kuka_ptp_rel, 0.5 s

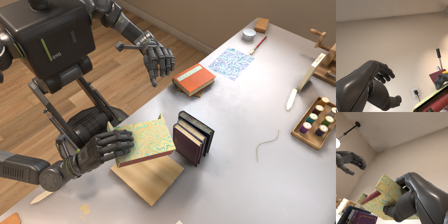R joints 73 47 -72 82 -149 -38 -123, 618 -112 1034, 41 89 -22, 21 14 97, 33, tips 16 21 124, 21 69 126, 5 69 125, -12 69 122, -27 68 109. L joints 46 26 -26 123 13 -37 41, 561 65 1112, 76 -56 -33, -37 4 -93, 46, tips 15 -16 124, 21 -77 125, 4 -77 125, -12 -78 122, -28 -80 109. Torso joints 212. Camera 936 -276 1608, -42 44 -80, 73 69 0

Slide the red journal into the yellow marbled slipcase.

R: PTP_REL {A1 12.38, A2 -8.89, A3 -21.91, A4 -21.25, A5 -3.48, A6 -21.26, A7 5.56}
R: GRIP(18.2)
L: PTP_REL {A1 1.55, A2 11.65, A3 3.49, A4 -1.90, A5 11.40, A6 5.72, A7 0.52}
L: GRIP(46.7)
